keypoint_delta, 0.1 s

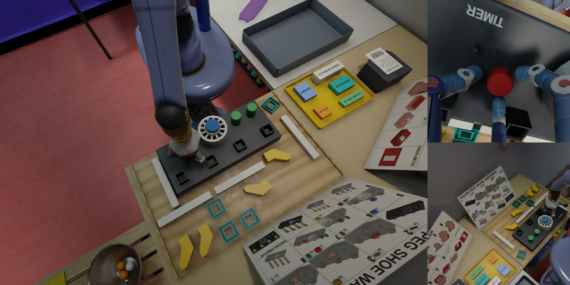R -118 653 246, 0 100 0, 94 0 33, 44, tips 0 -31 147, 26 15 146, -26 15 147. Base. Camera 726, -6 92 40, 100 6 0

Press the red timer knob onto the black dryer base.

R500501500504501502496501499t500499500i500500500m500500500 B500500500
